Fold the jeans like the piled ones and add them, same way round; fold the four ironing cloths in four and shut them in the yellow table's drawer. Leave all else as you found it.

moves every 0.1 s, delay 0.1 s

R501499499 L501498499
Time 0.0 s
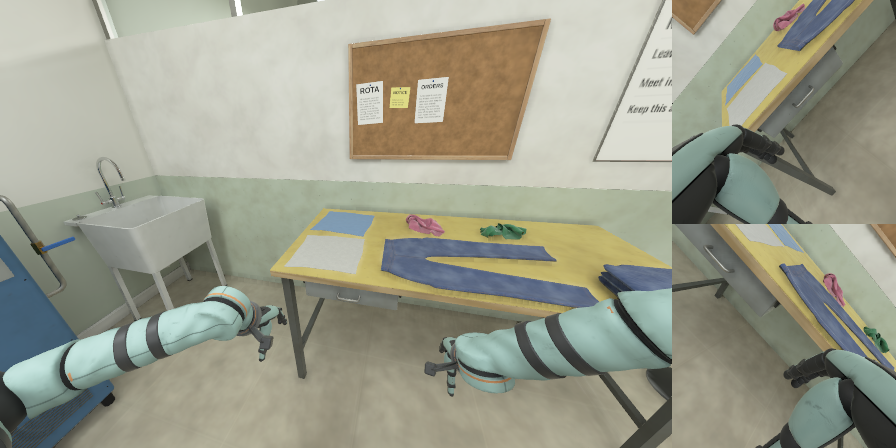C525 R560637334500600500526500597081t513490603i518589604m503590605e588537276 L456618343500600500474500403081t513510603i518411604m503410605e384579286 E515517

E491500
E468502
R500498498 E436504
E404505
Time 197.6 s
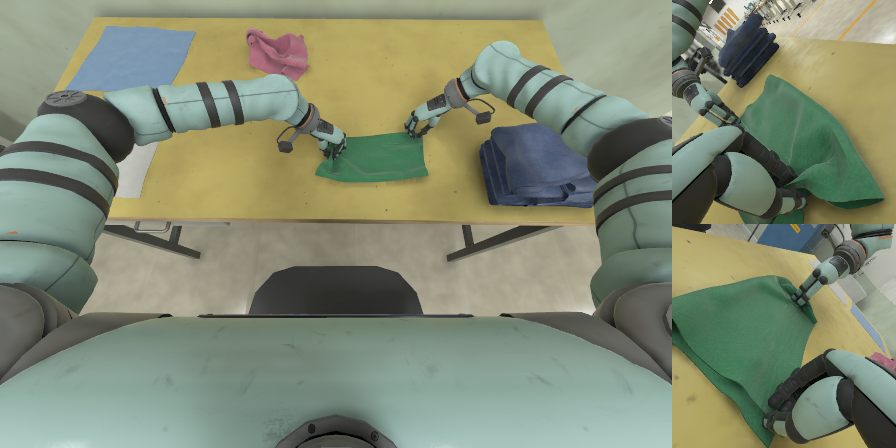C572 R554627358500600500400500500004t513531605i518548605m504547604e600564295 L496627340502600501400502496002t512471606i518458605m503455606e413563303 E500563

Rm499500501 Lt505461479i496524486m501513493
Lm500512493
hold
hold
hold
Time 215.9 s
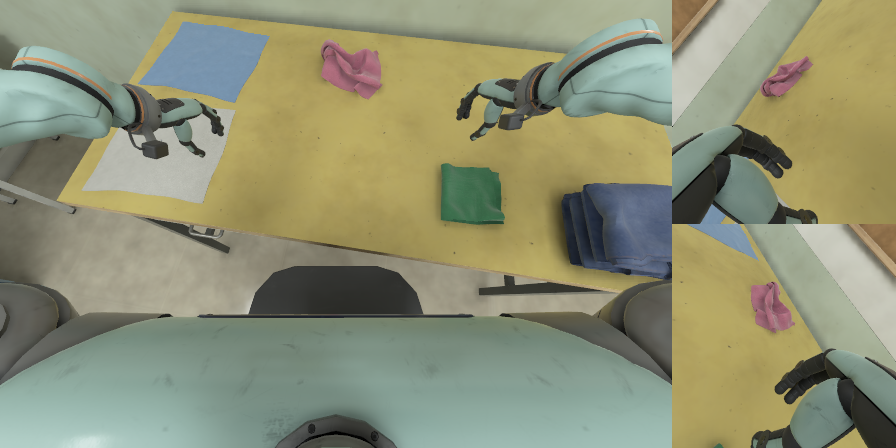C572 R565590332500600500474500597039t513513605i518565606m503565605e627530263 L435593324500600500458500409044t513489604i518433605m504433605e368531258 E500563

B509560529
B508554526
R502499498 B507548523
B506541519
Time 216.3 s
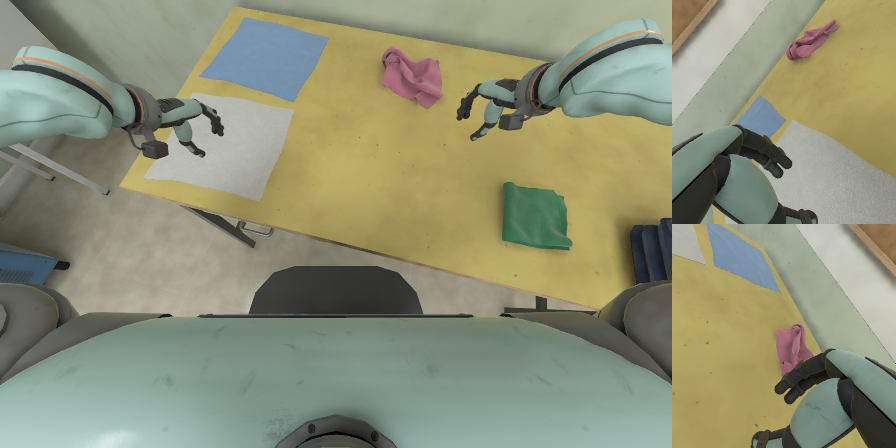C572 R565590332500600500474500597039t513513605i518565606m503565605e628530262 L435593323500600500458500409044t513489604i518433605m504433605e369531257 E500563

B505532515
B504522511
B503512507
hold
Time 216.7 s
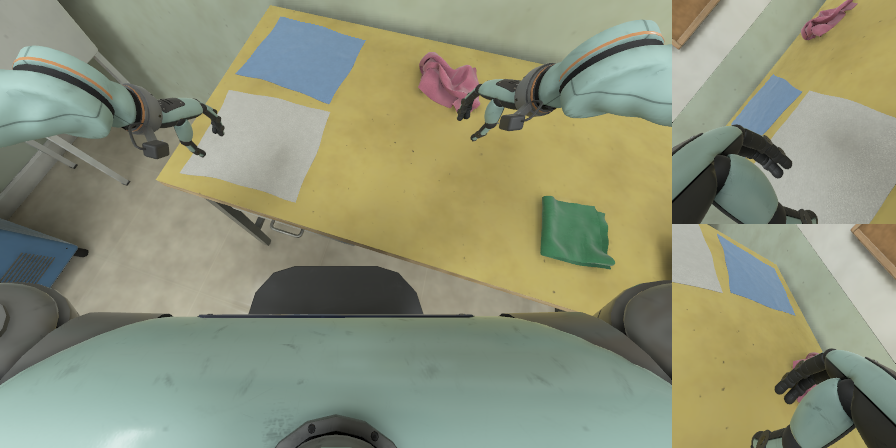C572 R566590332500600500474500597039t513513605i518565606m503565605e629530262 L436593324500600500458500409044t513489604i518433605m504433605e370531258 E500563

hold
hold
hold
hold
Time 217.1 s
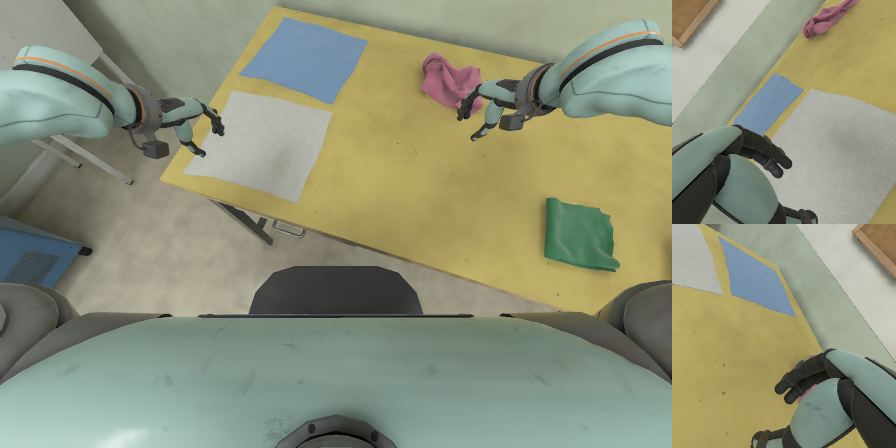C572 R565590332500600500474500597039t513513605i518565606m503565605e627530263 L435592324500600500458500409044t513489604i518433605m504433605e368531258 E500563

hold
hold
hold
R508501508500499500500t500502500i500498500m500498500
